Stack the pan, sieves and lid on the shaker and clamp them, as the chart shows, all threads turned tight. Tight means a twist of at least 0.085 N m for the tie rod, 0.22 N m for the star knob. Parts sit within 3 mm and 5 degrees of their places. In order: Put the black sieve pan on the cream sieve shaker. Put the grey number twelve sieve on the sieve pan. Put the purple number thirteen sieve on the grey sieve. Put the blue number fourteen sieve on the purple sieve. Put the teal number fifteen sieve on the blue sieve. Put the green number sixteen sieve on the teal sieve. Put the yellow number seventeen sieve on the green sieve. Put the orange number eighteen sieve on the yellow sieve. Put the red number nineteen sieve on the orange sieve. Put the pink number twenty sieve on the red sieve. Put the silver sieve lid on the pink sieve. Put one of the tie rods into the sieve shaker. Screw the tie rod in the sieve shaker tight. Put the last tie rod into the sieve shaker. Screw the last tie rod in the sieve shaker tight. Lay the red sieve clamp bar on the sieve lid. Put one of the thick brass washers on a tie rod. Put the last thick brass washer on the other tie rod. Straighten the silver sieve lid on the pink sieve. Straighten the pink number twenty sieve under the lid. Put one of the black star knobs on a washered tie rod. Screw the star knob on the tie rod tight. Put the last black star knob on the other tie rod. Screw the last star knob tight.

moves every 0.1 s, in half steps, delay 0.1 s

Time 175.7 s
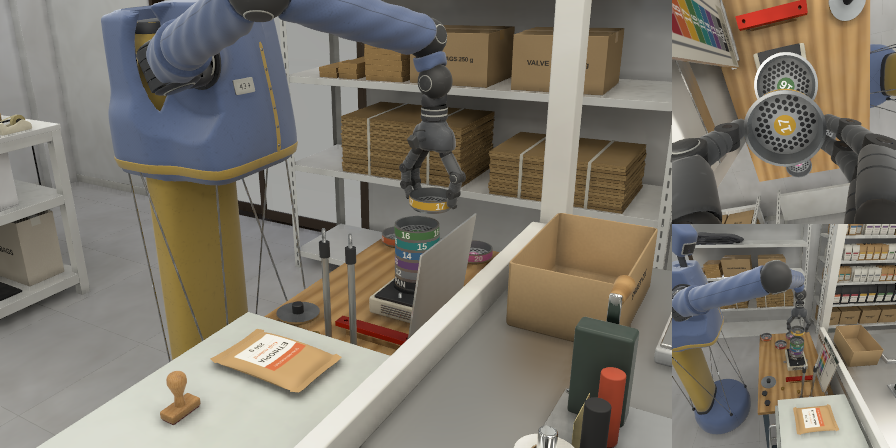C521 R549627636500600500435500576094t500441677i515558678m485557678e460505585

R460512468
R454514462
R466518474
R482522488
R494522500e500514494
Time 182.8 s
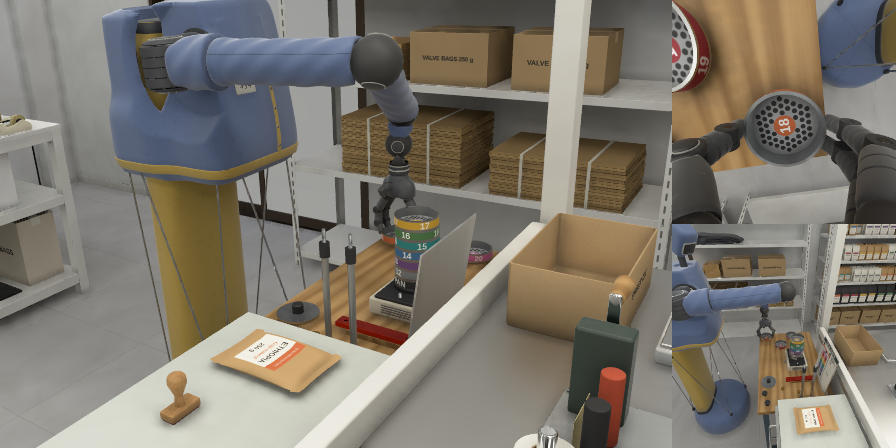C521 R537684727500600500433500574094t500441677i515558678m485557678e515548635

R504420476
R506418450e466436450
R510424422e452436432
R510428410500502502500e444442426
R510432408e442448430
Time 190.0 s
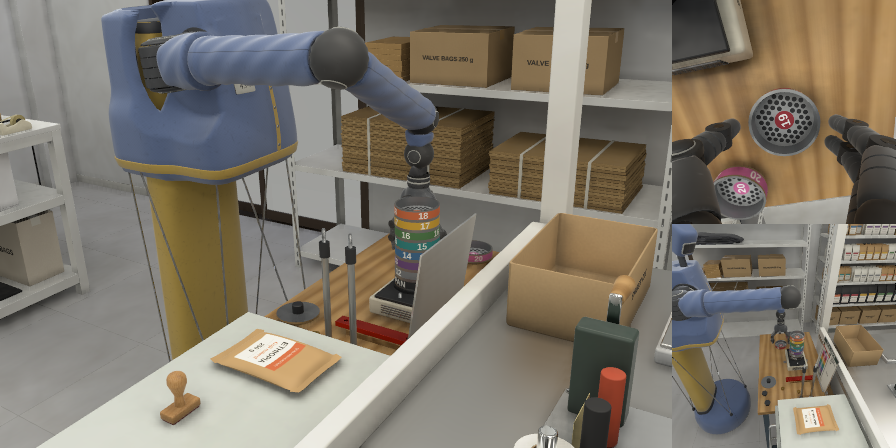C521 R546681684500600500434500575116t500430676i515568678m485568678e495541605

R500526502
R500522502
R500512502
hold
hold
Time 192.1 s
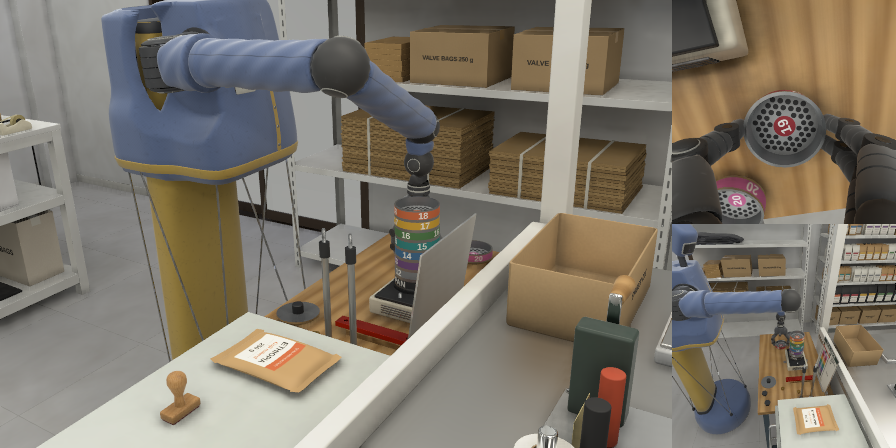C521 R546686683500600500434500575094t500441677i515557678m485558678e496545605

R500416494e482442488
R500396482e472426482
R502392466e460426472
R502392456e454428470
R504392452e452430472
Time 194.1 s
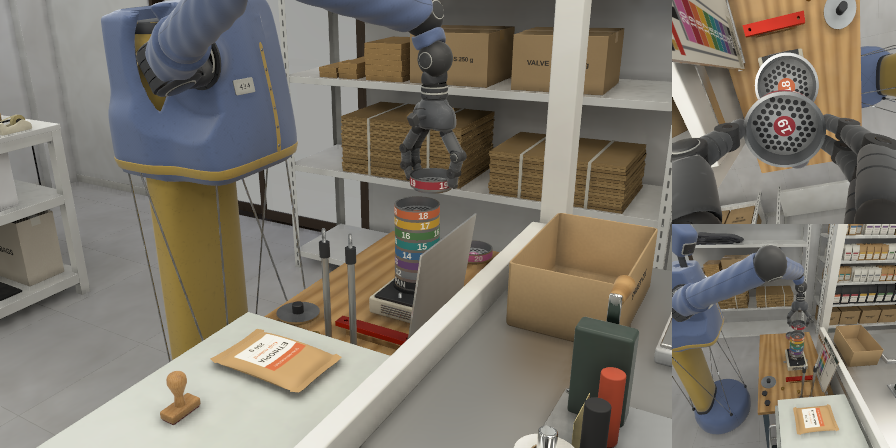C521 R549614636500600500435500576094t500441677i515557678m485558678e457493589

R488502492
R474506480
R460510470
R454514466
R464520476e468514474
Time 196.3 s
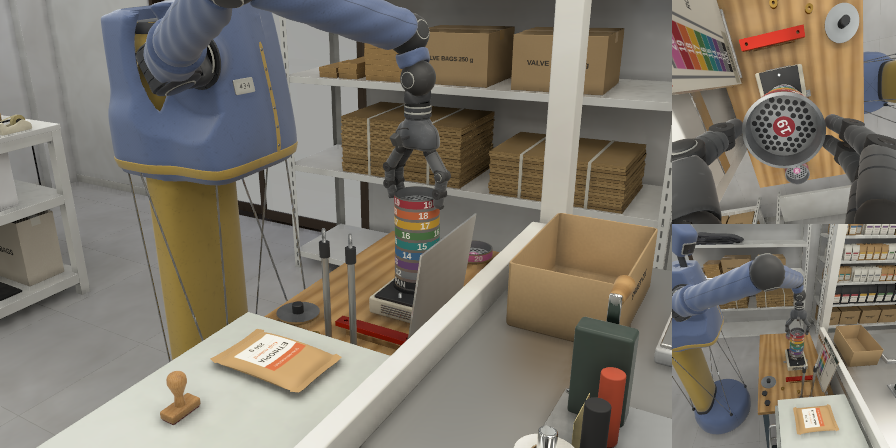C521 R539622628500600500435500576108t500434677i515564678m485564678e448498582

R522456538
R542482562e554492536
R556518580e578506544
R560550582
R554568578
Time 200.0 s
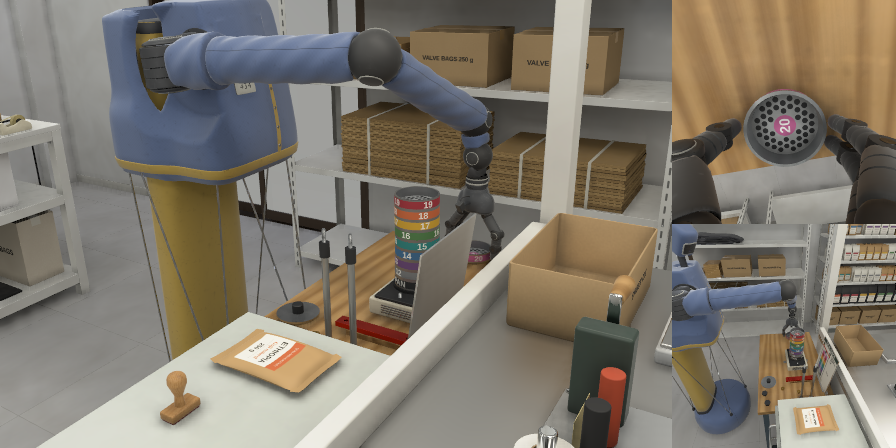C521 R587686694500600500434500575111t500434677i515567678m485567678e514545633

Rt500507500i500489500m500489500
Rt500498500i500498500m500498500
Rt500512500i500489500m500489500
Rt500527498i500480499m500480499
Rt500530497i500478499m500478499
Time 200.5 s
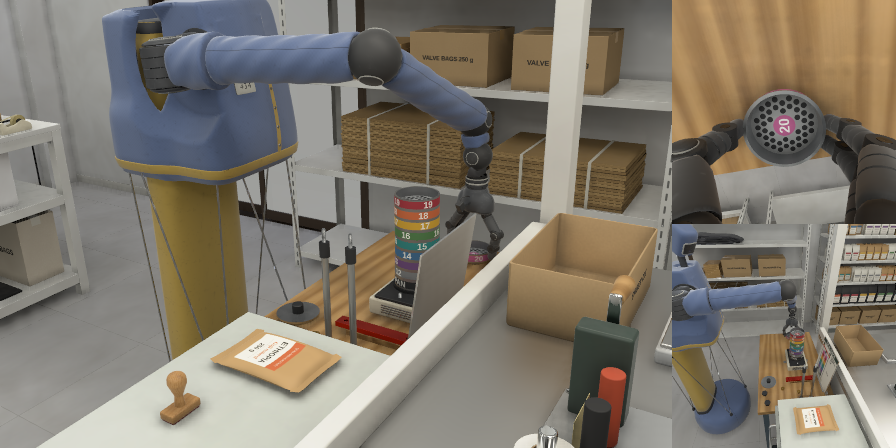C521 R586686694500600500434500575096t500440677i515559678m485559678e514545633

Rt500534495i500473497m500473497
Ri500472497m500472497
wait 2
R498480502
R498458500
R494428492e488450486
R486406482t500532496i500473498m500473498e480432478
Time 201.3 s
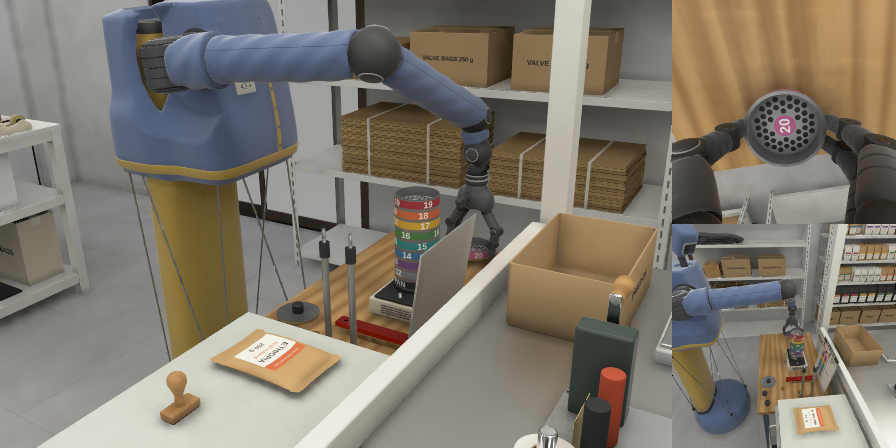C521 R586682694500600500434500575094t500442677i515558678m485558678e514543633

R474398464
R464402446
R460404438
R460406438
R458406438e442434448
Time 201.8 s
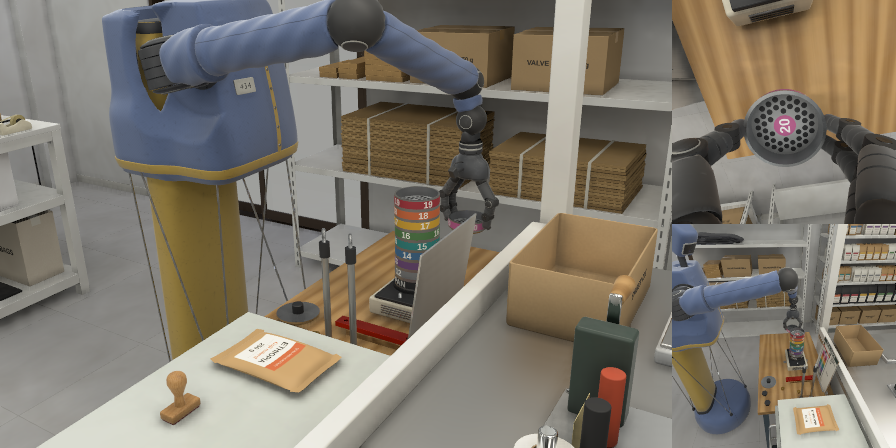C521 R579657683501600500434501575094t500441677i515558678m485558678e503523620

R458406438e440434452
R458404438e438438454
R460406438500502502500e436442456
R460406438e434444460
R458406438e430446462
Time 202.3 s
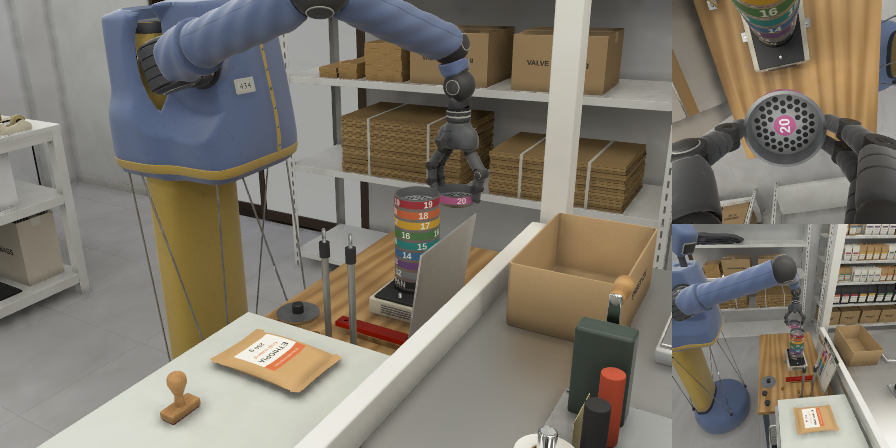C521 R568632665501600500434501575094t500441677i515558678m485558678e485505606

R456408436e428450464
R456414432e426454464
R452436428e428468460
R448460424e430484458
R458482438e446496466
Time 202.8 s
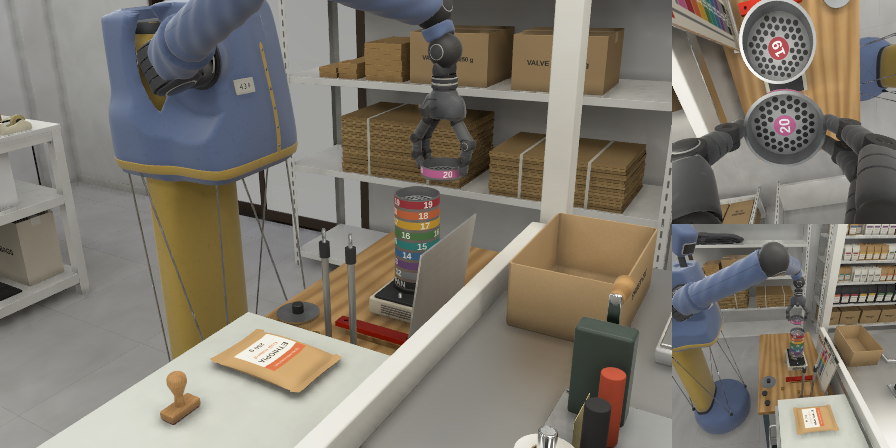C521 R555610647501600500435500576094t500441677i515558678m485558678e464492595

R474490460e468502478
R488494484e486500490
hold
hold
hold
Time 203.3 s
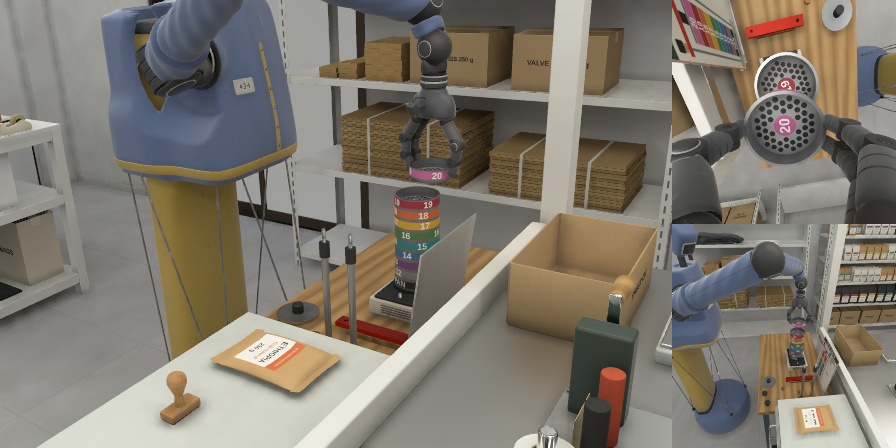C521 R549608636500600500435500576094t500441677i515558678m485558678e455490590

R488502492
R474506480
R460510468
R456514464
R466518474
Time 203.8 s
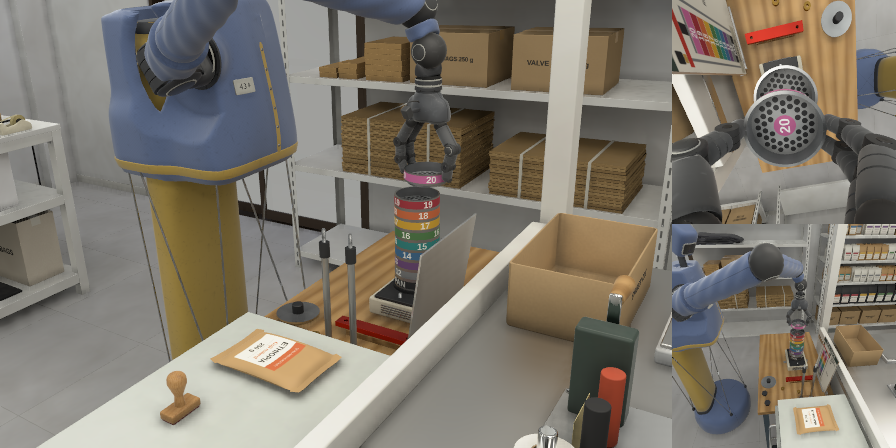C521 R544610632500600500435500576094t500441677i515558678m485558678e450492586

R482522488
R494522498e502512494
R498520502t500525498i500480499m500480499e504508498
R500510504t500508500i500493500m500493500e504510498
R498502504t500499500i500501500m500501500
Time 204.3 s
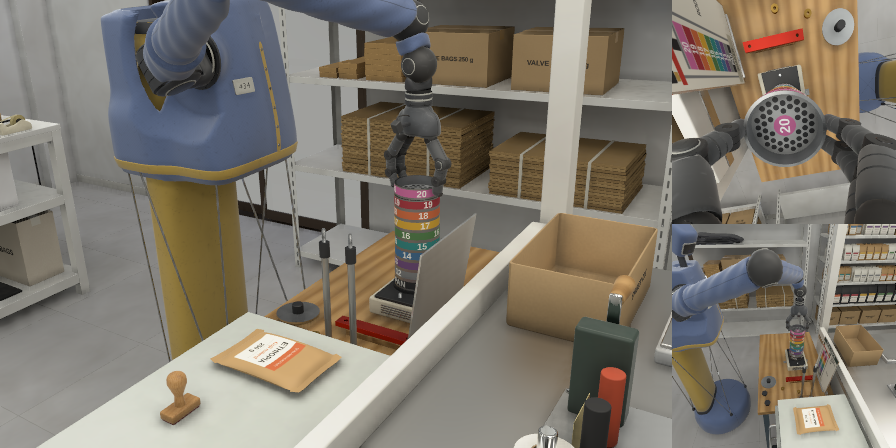C521 R539616628500600500435500576094t500441677i515558678m485558678e447495582

Rt500498500i500502500m500502500
Rt500498500i500503500m500503500
Rt500497500i500504500m500504500
Rt500496500i500504500m500504500
Ri500502500m500502500
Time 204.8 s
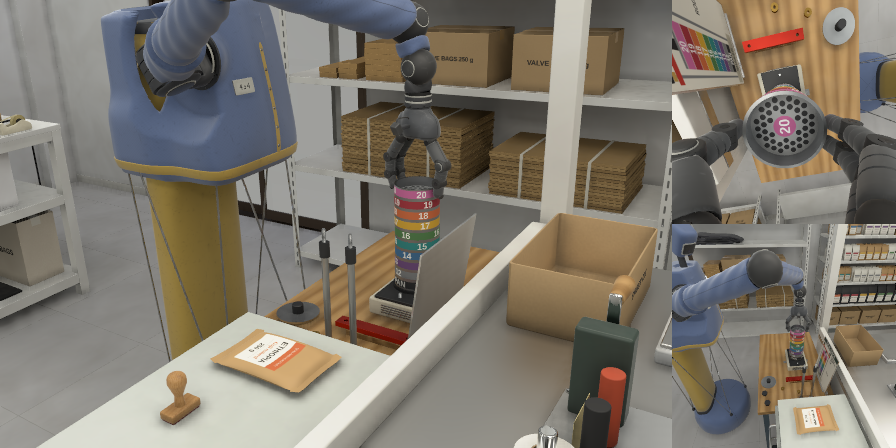C521 R539617628500600500435500576101t500438677i515561678m485562678e447495582

hold
hold
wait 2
R498480502t500495500i500505500m500505500
R494460502t500506500i500496500m500496500
R478446502t500514500i500488500m500488500
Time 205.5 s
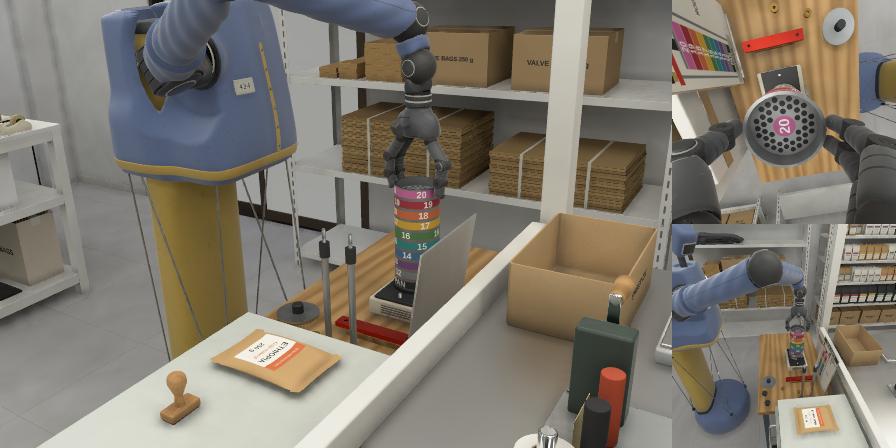C521 R539616628500600500435500576108t500434677i515564678m485564678e446495582

R456446500t500514500i500488500m500488500
R426466494i500488500m500488500e432484478
R400494490500502502500t500503500i500488500m500488500e418498468
R396528490t500502500i500488500m500488500
R404556492t500504500i500488500m500488500
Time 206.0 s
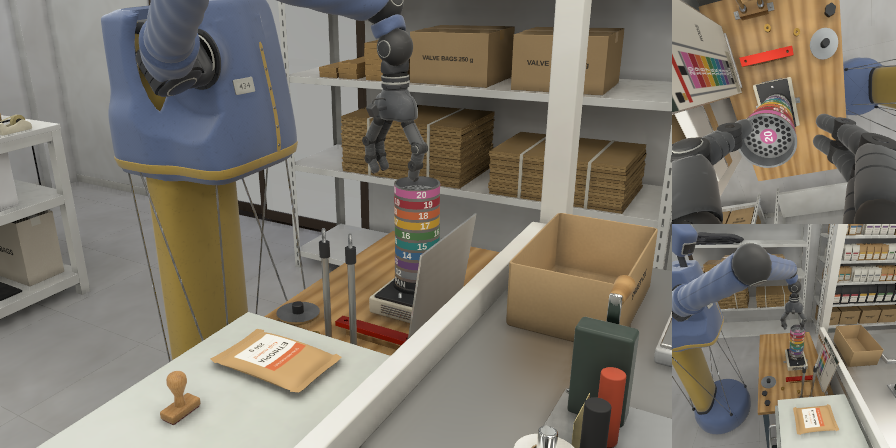C521 R524606626501600500435501576081t500447677i515550678m485550678e430490578

R416578494t500511500i500488500m500488500
R426588494t500512500i500489500m500489500e456556462
R428590494t500512500i500495500m500495500e458556466
R426590496t500503500m500499500e460560468
R426590496t500508498i500493498m500493498e458564468
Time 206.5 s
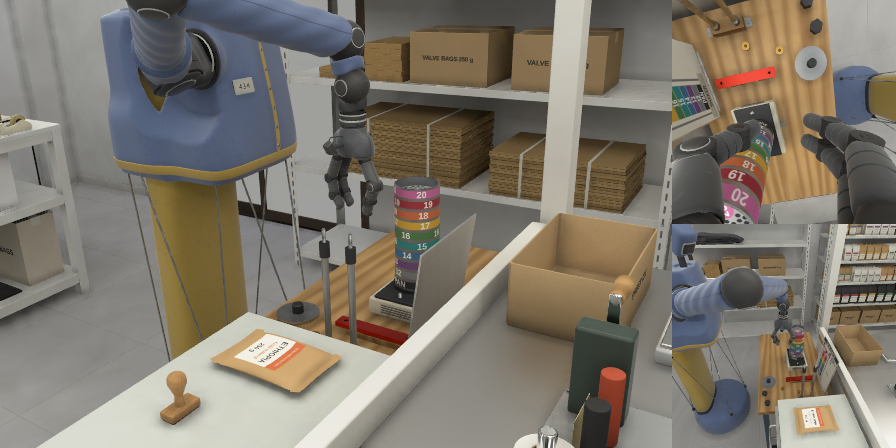C521 R501628623500600500435500576052t500459677i515533678m485534678e417503568

R426592494t500504500i500498500m500498500e454566468
R426592494t500505500e454568472
R428590496500502500500t500504500i500498500m500497500e452568474
R428590496t500513497i500490498m500490498e450568476
R432586496t500501500i500501500m500501500
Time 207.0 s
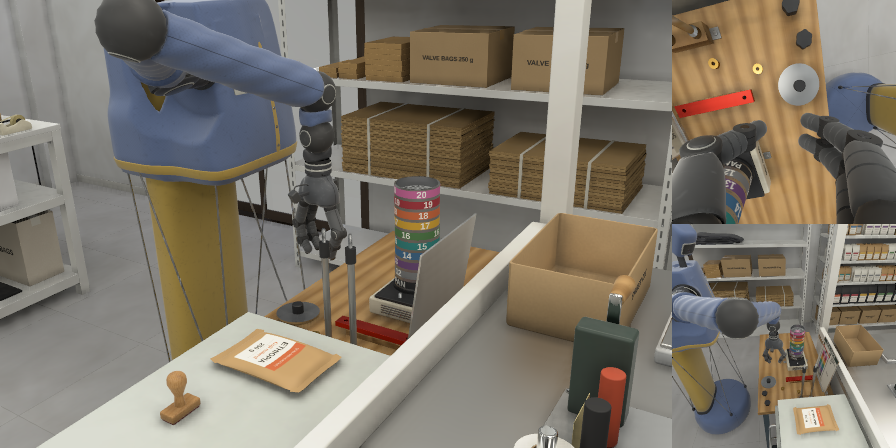C521 R481653621500600500436500577042t500466676i515531678m485531678e406520561

R444574496e446580480
R460558498e446588482
R476538500e458572488
R486526502e474548494
R494526502
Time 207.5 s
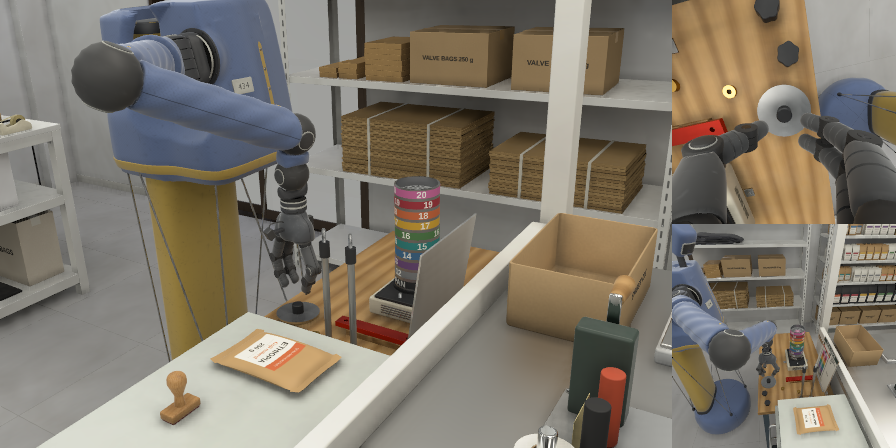C521 R468672620500600500436500577041t500468676i515531678m485531678e395540557

R498530502
R498520502
hold
hold
hold
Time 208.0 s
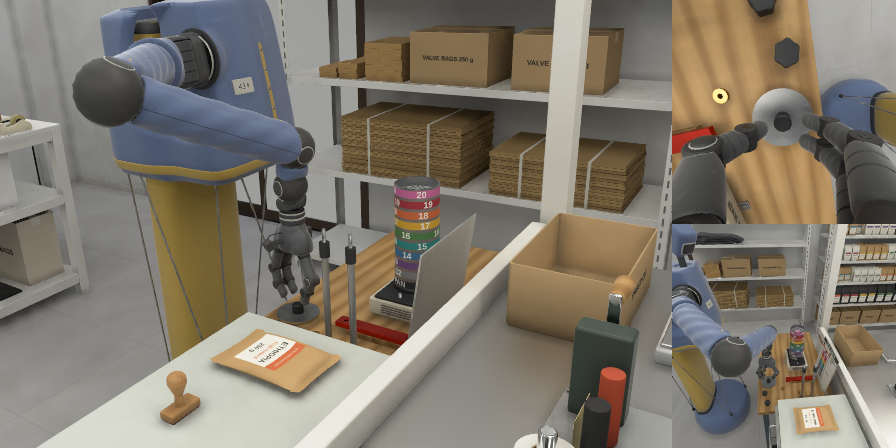C521 R467678619500600500436500577041t500468676i515531678m485531678e395545556

R504512500
R508528498
R506534500
R502530502e496532498
R500516502
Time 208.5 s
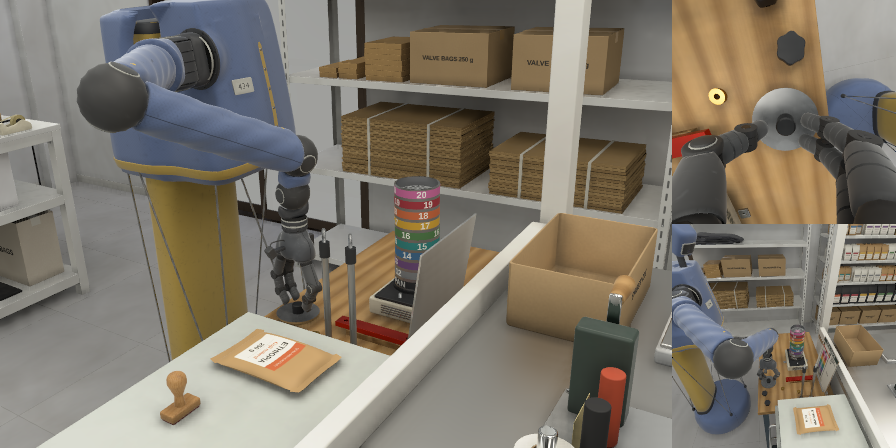C521 R468684619499600500436500577041t500468676i515531678m485531678e397548556

R498504502
hold
Rt500504500i500496500m500496500
Ri500495500
Rt500504500m500495500
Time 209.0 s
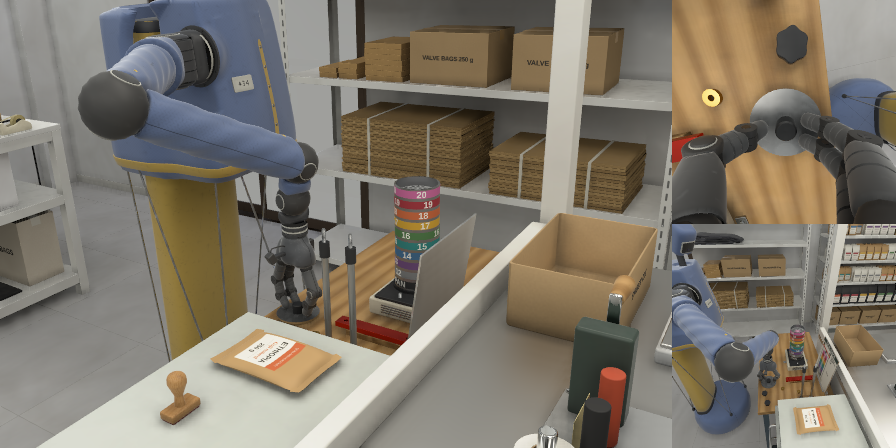C521 R468686619500600500436500577040t500468676i515531678m485531678e396551556

Rt500504500i500495500m500496500
Rt500504500i500495500m500496500
Rt500504500m500496500
Rt500504500i500495500m500496500
Rt500504500i500496500m500496500
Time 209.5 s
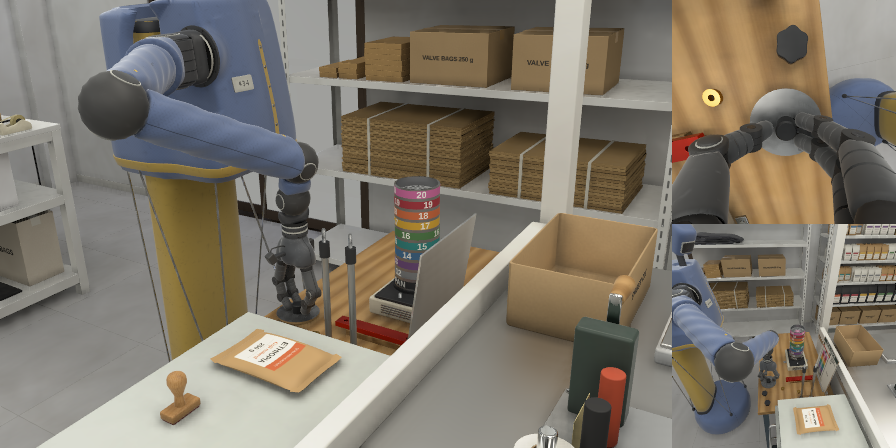C521 R468686619500600500436500577027t500475676i515523678m485524678e396551556

Rt500504500i500495500m500496500
Rt500499500i500500501m500496500
Rt500499500i500501500m500496500
Rm500496500
Rm500499500
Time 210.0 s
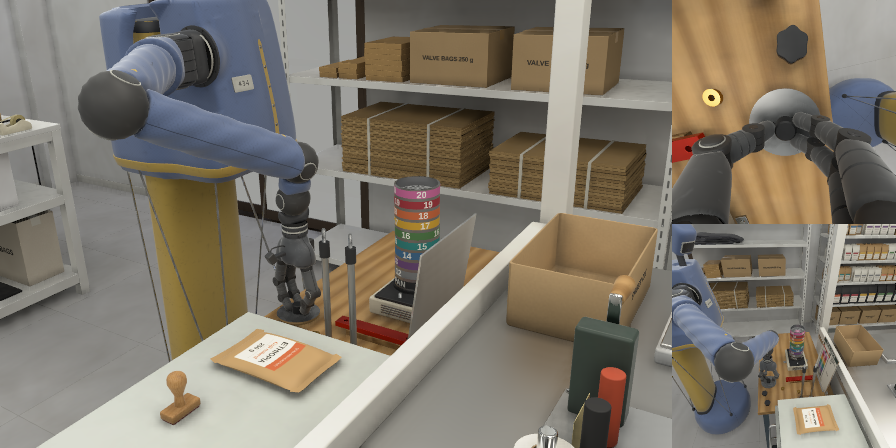C521 R468686619500600500436500577021t500477677i515521679m485519678e396551556

Rt500509497i500492497m500495498
Rt500515495i500487496m500491496
hold
Rt500515494i500487496m500489496
Rt500517492i500484494m500487495
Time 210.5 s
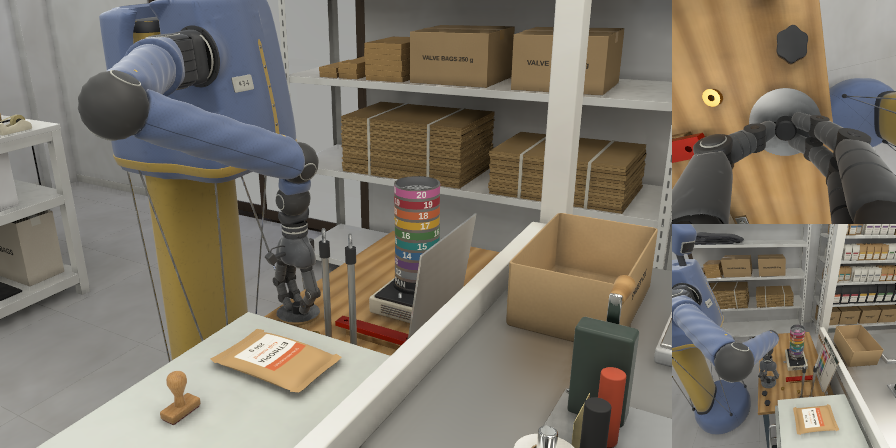C521 R468686619500600500436500577016t500479676i515519678m485516677e396551556

Rt500519492i500483494m500486495
Rt500519491i500482493
Rt500520491m500486494
Rt500521491i500481493m500486494
Rm500485494
R500494502t500522490i500480492
R500480502
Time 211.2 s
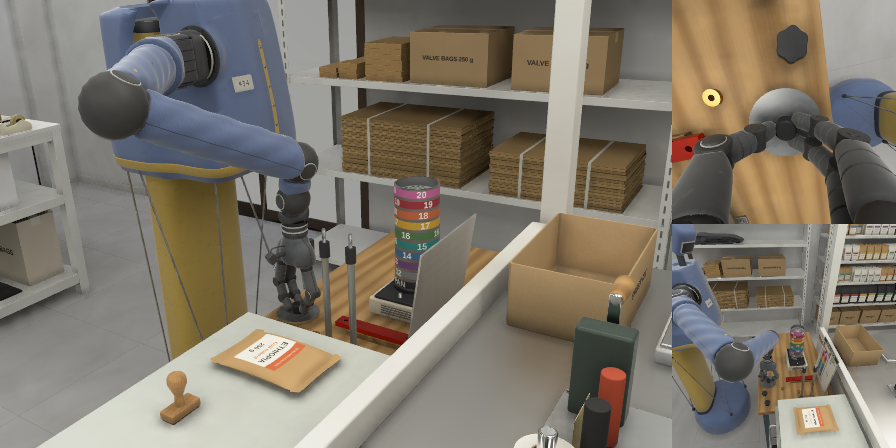C521 R468686619500600500436500577015t500480676i515519678m485515677e396551556

R502460504i500479492m500484494
R508430504t500523489m500484493
R518408506t500525488i500478491m500483493e494450502
R536396510t500527487i500476490m500481492e512442504
R552394514t500526487e532440508
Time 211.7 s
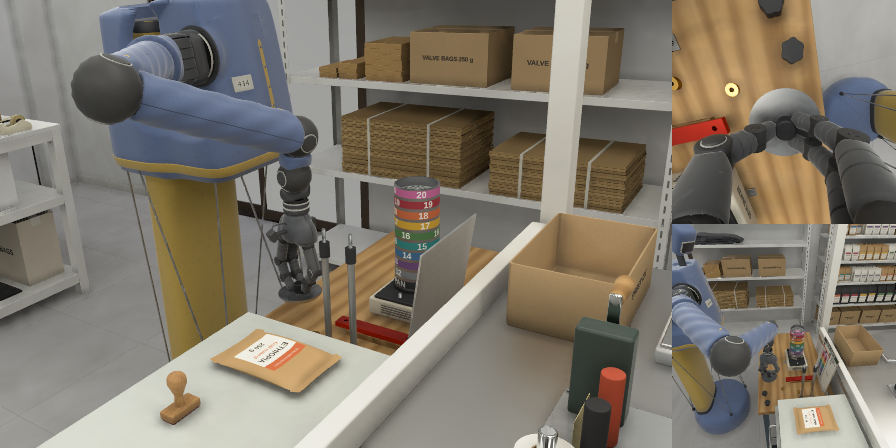C521 R471670619500600500436500577014t500480675i515519678m485515677e395543556

R558398516e540440510
R562398516e538438510
R560398516e538438514
R560398516500498500500e534440516
R560398516e534442518
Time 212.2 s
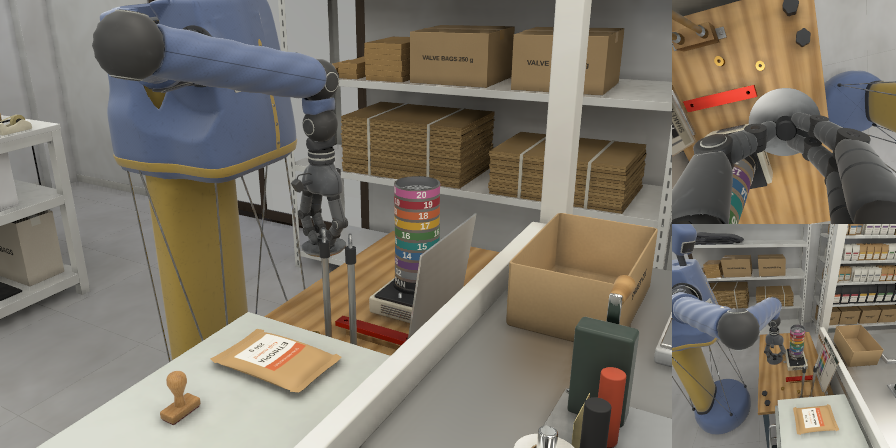C521 R487642623500600500436500577014t500480675i515519678m485515677e406526559

R560398514e532446518
R560398514e534442522
R562398516e534442524
R562400518e536444526
R566408518e542444530
